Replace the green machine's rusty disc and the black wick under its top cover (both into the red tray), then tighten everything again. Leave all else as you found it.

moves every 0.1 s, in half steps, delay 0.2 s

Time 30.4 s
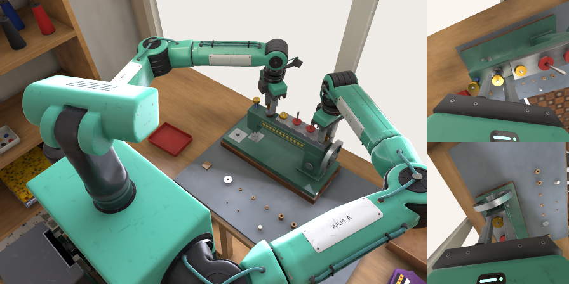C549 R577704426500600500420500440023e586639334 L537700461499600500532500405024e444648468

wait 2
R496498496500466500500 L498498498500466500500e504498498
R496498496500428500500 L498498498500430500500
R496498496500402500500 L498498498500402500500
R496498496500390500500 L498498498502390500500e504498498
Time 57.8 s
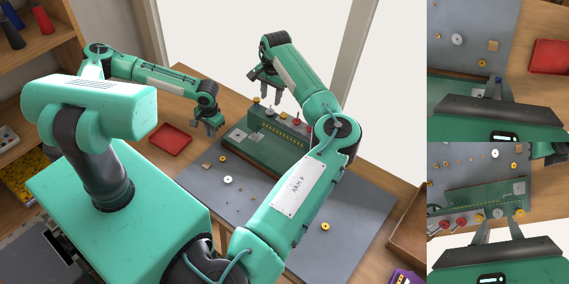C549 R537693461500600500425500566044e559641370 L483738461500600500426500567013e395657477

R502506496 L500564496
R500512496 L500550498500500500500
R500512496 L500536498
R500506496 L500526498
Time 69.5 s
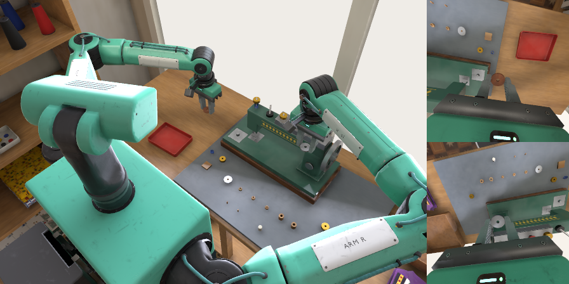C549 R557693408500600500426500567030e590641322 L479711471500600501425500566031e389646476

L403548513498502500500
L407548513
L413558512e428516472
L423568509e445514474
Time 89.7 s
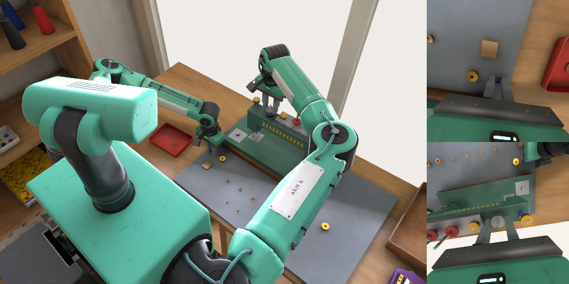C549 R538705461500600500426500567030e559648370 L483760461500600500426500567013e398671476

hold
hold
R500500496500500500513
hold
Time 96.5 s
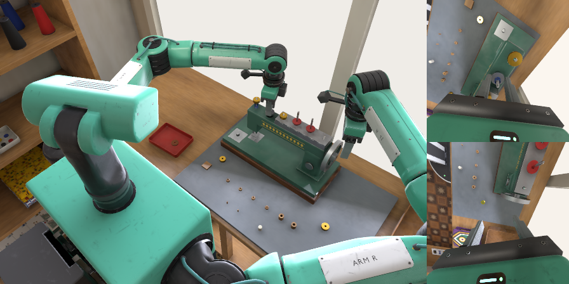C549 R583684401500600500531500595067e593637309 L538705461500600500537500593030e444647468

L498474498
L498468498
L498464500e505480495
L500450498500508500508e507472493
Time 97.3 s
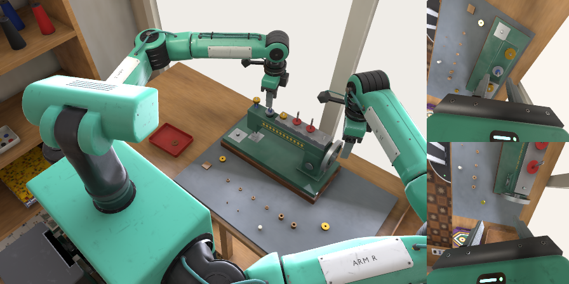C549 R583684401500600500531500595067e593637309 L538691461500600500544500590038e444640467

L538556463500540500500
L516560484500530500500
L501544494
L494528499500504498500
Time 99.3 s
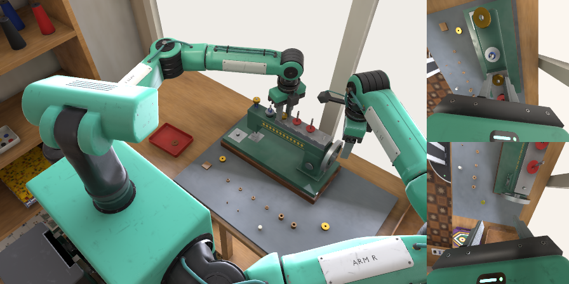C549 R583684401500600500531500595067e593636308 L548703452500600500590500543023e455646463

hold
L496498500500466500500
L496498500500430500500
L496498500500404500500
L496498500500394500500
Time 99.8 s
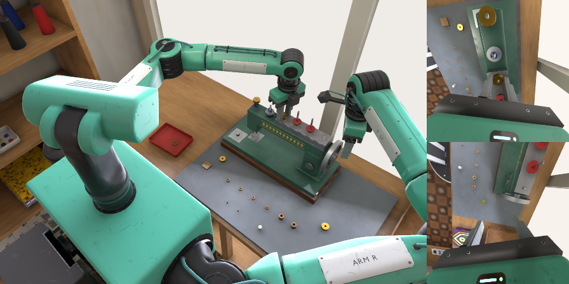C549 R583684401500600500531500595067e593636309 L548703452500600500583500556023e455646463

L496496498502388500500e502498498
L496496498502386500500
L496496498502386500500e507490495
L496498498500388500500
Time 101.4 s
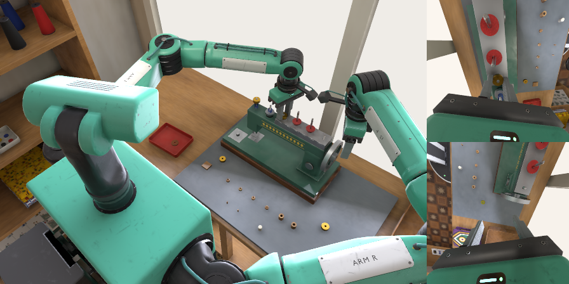C549 R583684401500600500531500595067e593636308 L548703452500600500420500440023e455643462

L498496498500460500500
L498496498500486500500
hold
hold
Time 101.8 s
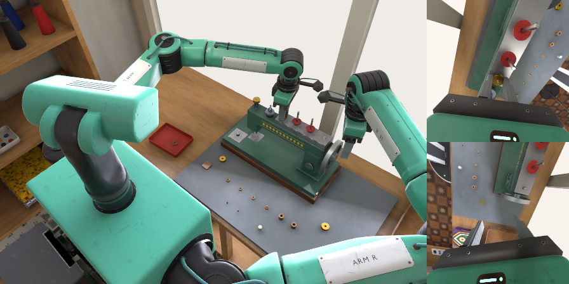C549 R583684401500600500531500595067e593636308 L548703452500600500452500412023e455641462

hold
hold
L496500500
L496500500500506500500
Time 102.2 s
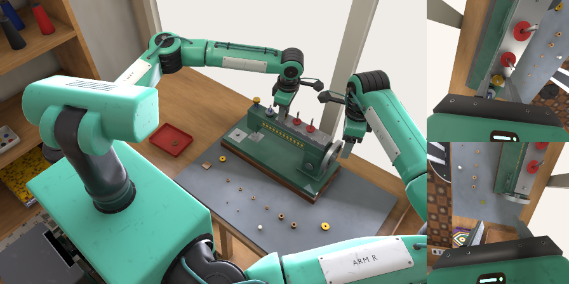C549 R583684401500600500531500595067e593636308 L548703452500600500452500412034e455641462

L496500500500534500500
L496498498500568500500
L496498498500594500500e502510500
L498498498500608500500
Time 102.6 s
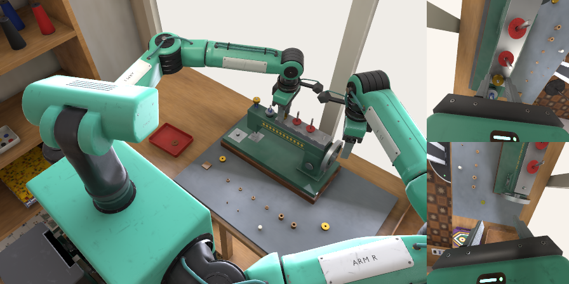C549 R583684401500600500531500595067e593636309 L548703452500600500439500421034e455642462

L498498500498614500500e504508498
L498500498498616500500
L496498500500616500500
L496498498500614500500e506506497
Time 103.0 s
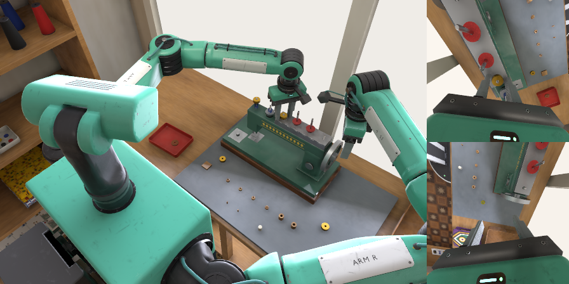C549 R583684401500600500532500595067e593636308 L548703452500600500401500486034e455643462

L496498500500614500500
L498496498498616500500
L498498498498616500500e508508497
L498500500500616500500
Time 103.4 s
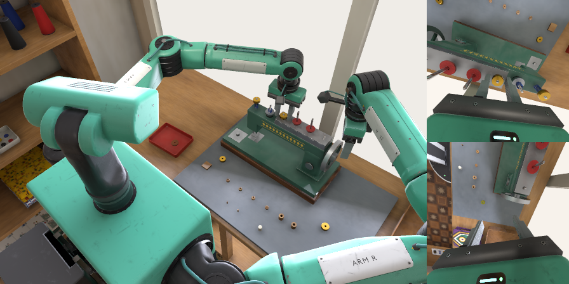C549 R583684401500600500531500595067e593636309 L548703452500600500422500563034e455644462

L496498500500614500500
L496498498500616500500e506508497
L498496498498614500500
L498498498500614500500
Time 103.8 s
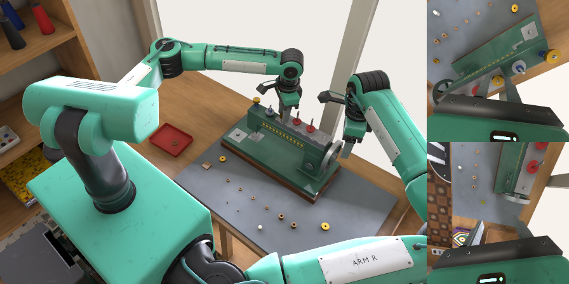C549 R583684401500600500531500595067e593636309 L548703452500600500494500600034e455646463

L496498498500614500500e502508500
L496498500500614500500
L496498500498616500500e504504498
L496502498498616500500
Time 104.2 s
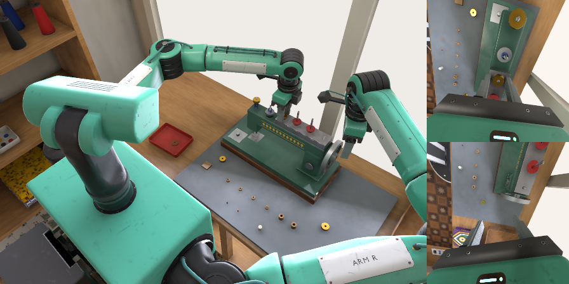C549 R583684401500600500531500595067e593636309 L548703452500600500569500572034e455647463

L498496500500616500500e504506498
L498496500500616500500
L498498498500614500500e507502495
L496502498498616500500
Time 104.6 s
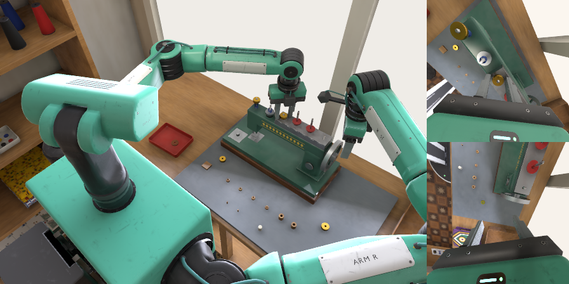C549 R583684401500600500531500595067e593636309 L548703452500600500600500498034e455648463

L498498500498616498500e506502497
L498496500498612498500
L496498498500594500500
L496498498500574500500
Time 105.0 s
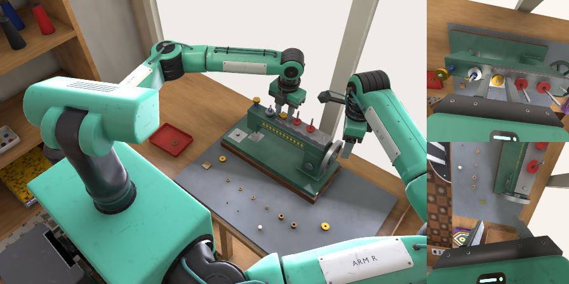C549 R583684401500600500531500595067e593636309 L548703452500600500566500425034e455648463

L498498500500540500500
L496498500500514500500
hold
L496498498500500498466
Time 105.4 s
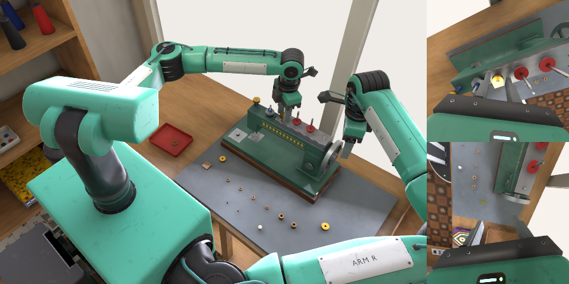C549 R583684401500600500531500595067e593636309 L548703452499600500528500404034e455649463

hold
hold
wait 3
L498498498500466500500e507494495
L498498498500428500500
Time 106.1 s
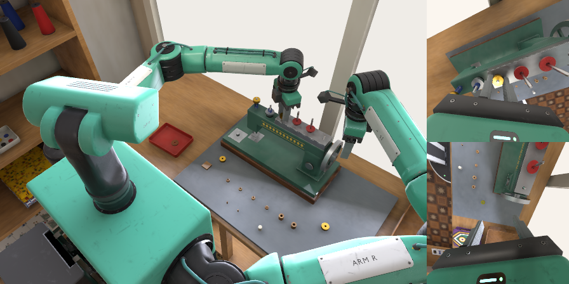C549 R583684401500600500531500595067e593636309 L548703452500600500528500404023e455649463

L498498498500402500500
L498498498502392500500
L496498498502388500500e508496497
L496498500502384500500
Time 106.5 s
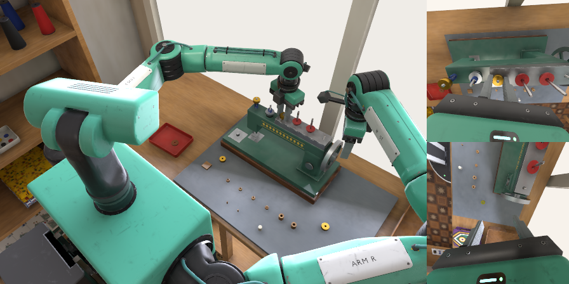C549 R583684401500600500531500595067e593637309 L548703452500600500565500424023e455649463

L496498500500384500500
L496498500500384500500e504498498
L496498500500384500500
L496498498502384500500
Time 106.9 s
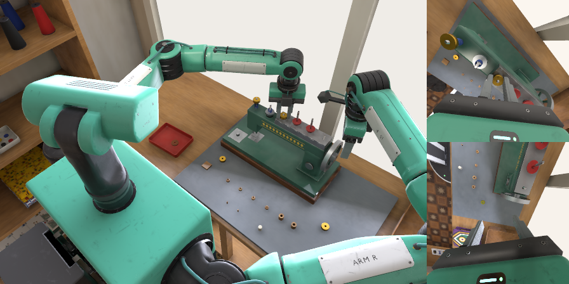C549 R583684401500600500532500595067e593636308 L548703452500600500600500495023e455648463

L496498498502384502500e505500495
L496498498500384500500
L496498498500384500500e507492495
L496498498500384500500
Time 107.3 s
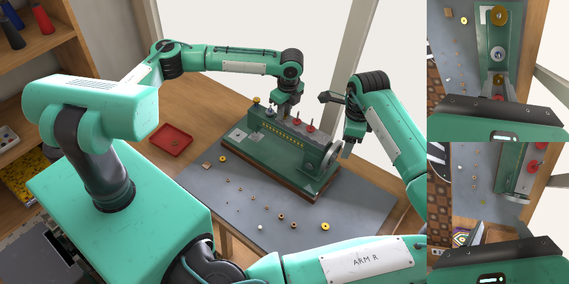C549 R583684401500600500532500595067e593636308 L548703452500600500571500570023e455647463

L496498498500384500500
L496498498500386500500
L496498498500386500500e504498498
L496498498502384500500
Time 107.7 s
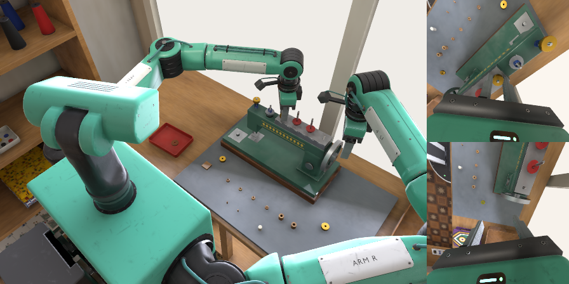C549 R583684401500600500531500595067e593636309 L548703452500600500486500599023e454646463

L496498498502384500500e507490495
L496498498500384500500
L496498498500384500500
L496498498500386500500e509494495
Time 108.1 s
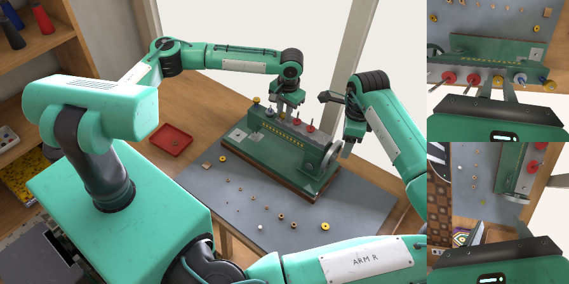C549 R583684401500600500531500595067e593636308 L548703452501600500424500565023e455645463

L496498498500386500500
L496498498500384500500
L496498498500384500500e509494495
L496498498500388500500
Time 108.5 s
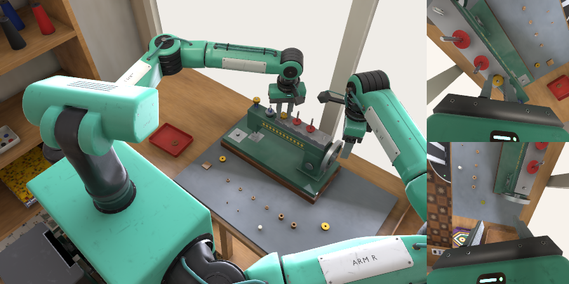C549 R583684401500600500531500595067e593636309 L548703452500600500401500488023e455643462

L496498498500406500500
L496498498500428500511
L496498498500458502500
hold
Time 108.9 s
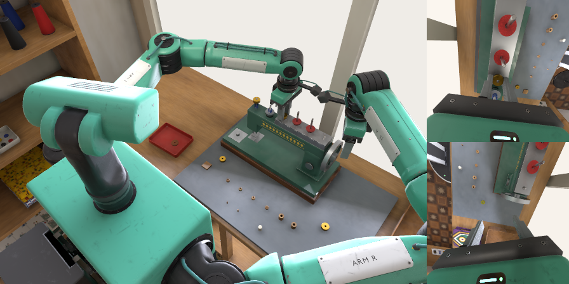C549 R583684401500600500531500595067e593636309 L548703452500600500437500423023e455642462

hold
L498498500502506498500
L498498500500534498500
L498498500500568500500e506506497
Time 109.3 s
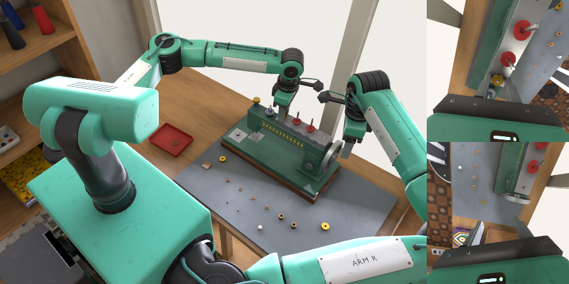C549 R583684401500600500531500595067e593636309 L548703452499600500452500412034e455642462

L496498500500594500500
L498496498500608500500
L496498498498614500500e508508497
L498498498498616500500
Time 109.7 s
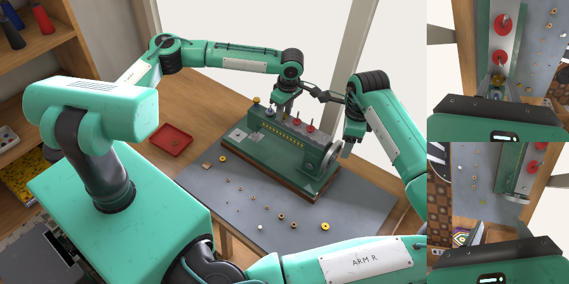C549 R583684401500600500531500595067e593636309 L548703452500600500421500439034e455642462

L498498500500616500500
L496498500500616500500e504512500
L496498498500614500500
L496498498500614500500e506504497
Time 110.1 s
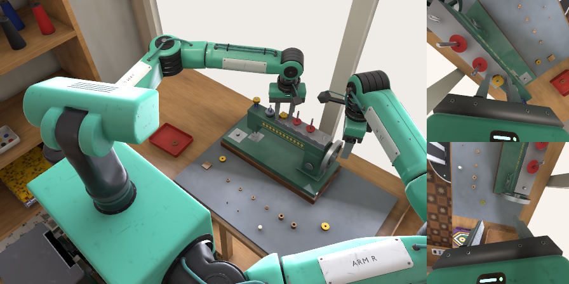C549 R583684401500600500531500595067e593636309 L548703452500600500401500517034e455644462

L496500498498616500500
L498498500498616500500
L498498500500614500500e508506497
L498498498500616500500
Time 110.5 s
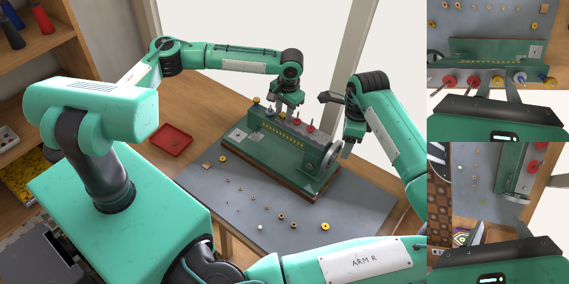C549 R583685401500600500531500595067e593637309 L548703452500600500446500584034e455645463

L496496498500618500500
L496500498498616500500e506508497
L496498500500614500500
L498498500500614500500
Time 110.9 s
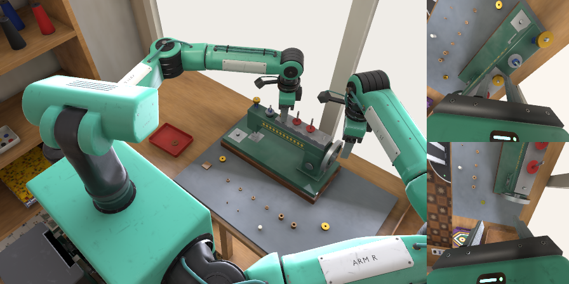C549 R583684401500600500531500595067e593636309 L548703452500600500525500597034e455647463

L498498498500616500500e504510498
L498498498498616500500
L496498498498616500500e502502498
L496500500500616500500
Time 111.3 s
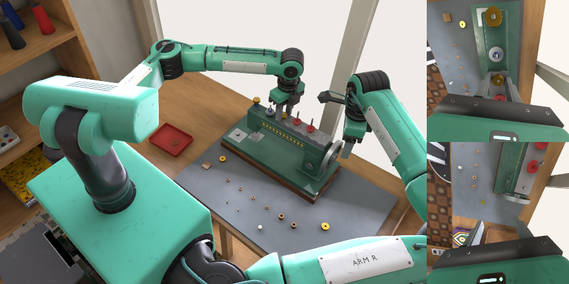C549 R583684401500600500531500595067e593636308 L548703452500600500588500548034e455648463

L498498500500616498500
L498498498498614500500e502508498
L496498500500614500500
L496498500500612500500e502502498
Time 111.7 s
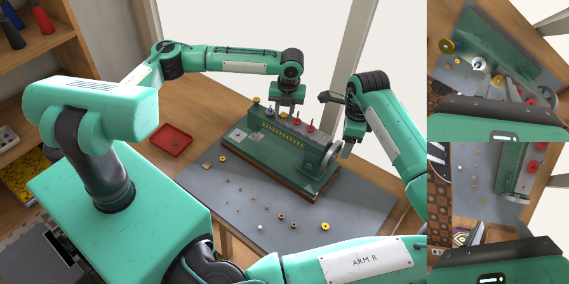C549 R583684401500600500531500595067e593636308 L548703452500600500591500458034e455649463

L496500498500594500500
L498496498500572500500
L498496498498540500500
hold
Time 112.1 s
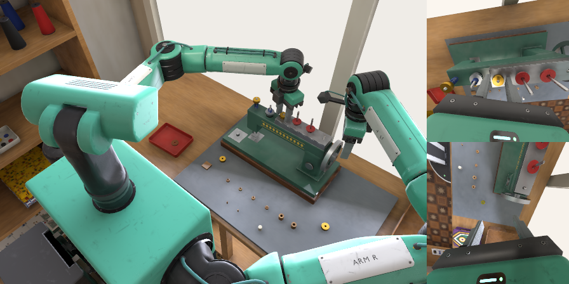C549 R583685401500600500532500595067e593636308 L548703452500600500545501411034e455649463

hold
L496498498500500498466
hold
hold
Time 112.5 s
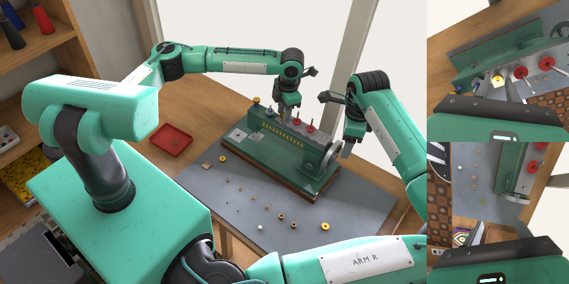C549 R583684401500600500531500595067e593636308 L548703452499600500528500404034e455649463

hold
hold
hold
L498498498500464500500e509494495
L498498498502428500500
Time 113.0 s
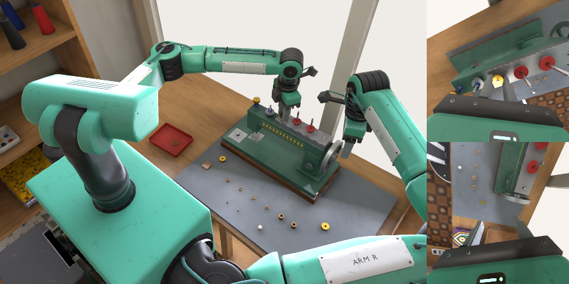C549 R583684401500600500531500595067e593636308 L548703452500600500528500404023e455649463

L498498498502404500500
L498498500500394500500
L498498500500386500500e506498497
L498498500502384502500
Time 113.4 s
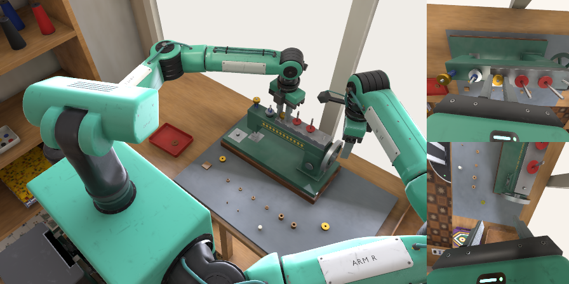C549 R583684401500600500531500595067e593636309 L548703452500600500572500431023e454648463

L496498500502384502500
L496498500500384500500e504498498
L496498500500386500500
L496498500502384500500
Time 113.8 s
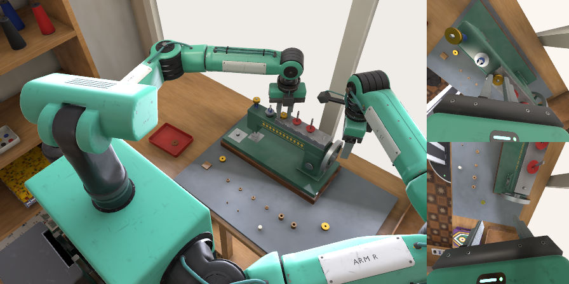C549 R583684401500600500532500595067e593635308 L548703452500600500600500506023e455648463

L496498500502384500500e507496495
L496498500500384500500
L496498498500384500500
L496498498502384500500e504496498
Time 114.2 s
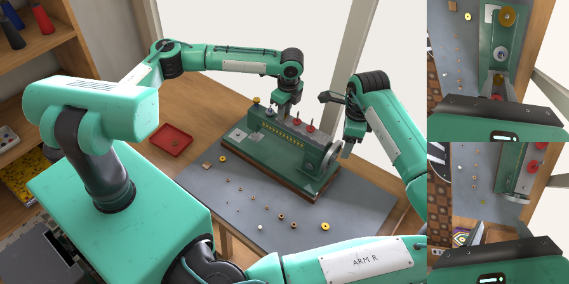C549 R583685401500600500531500595067e593636308 L548703452500600500563500577023e455647463

L496498498502384500500
L496498498500386500500e504494498
L496498498500386500500
L496498498500384500500
